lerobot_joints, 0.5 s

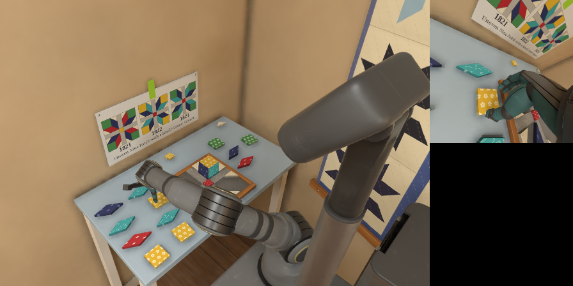R joints -70 47 -64 100 15 39 56, 529 97 871, -2 2 -100, 72 -70 -3, 49, tips 13 9 105, 18 70 106, 3 70 105. Torso joints 489. Base. Camera -133 481 1691, 55 -55 -63, -70 -71 1
{"j1.pos": -69.8, "j2.pos": 47.0, "j3.pos": -63.7, "j4.pos": 99.9, "j5.pos": 14.9, "j6.pos": 38.6, "j7.pos": 55.9, "grip.pos": 61, "thumb_x.pos": 12.7, "thumb_y.pos": 8.7, "thumb_z.pos": 104.8, "index_x.pos": 17.7, "index_y.pos": 70.1, "index_z.pos": 105.6, "middle_x.pos": 3.4, "middle_y.pos": 70.3, "middle_z.pos": 105.1, "t1.pos": 488.6, "forward.pos": 0.0, "left.pos": 0.0, "turn_left.pos": 0.0}

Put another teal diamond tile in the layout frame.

{"j1.pos": -76.6, "j2.pos": 47.2, "j3.pos": -57.5, "j4.pos": 94.6, "j5.pos": 12.4, "j6.pos": 35.0, "j7.pos": 51.9, "grip.pos": 61, "thumb_x.pos": 12.8, "thumb_y.pos": 8.2, "thumb_z.pos": 104.8, "index_x.pos": 17.7, "index_y.pos": 70.3, "index_z.pos": 105.6, "middle_x.pos": 3.7, "middle_y.pos": 70.2, "middle_z.pos": 105.1, "t1.pos": 488.6, "forward.pos": -0.2, "left.pos": 0.1, "turn_left.pos": 0.0}
